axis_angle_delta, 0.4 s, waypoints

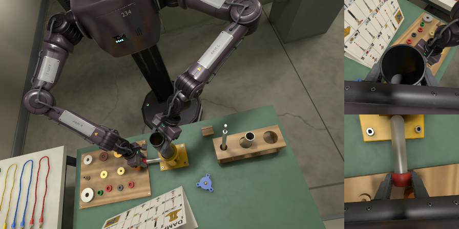R 533 -170 742, 22 16 -96, 97 -10 21, 35. L 554 -27 996, 35 -66 -67, -88 -47 1, 59. Base. Camera 816 133 1745, -44 -8 -89, 25 95 -21

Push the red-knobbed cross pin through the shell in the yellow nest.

right position: 0.0 0.0 0.1; rotation: -0.92 -0.35 -0.18 0.2; gripper: 0.0
left position: -0.1 0.0 -0.4; rotation: 0.63 -0.78 0.02 0.6; gripper: 4.9
base: 0.0 0.0 0.0
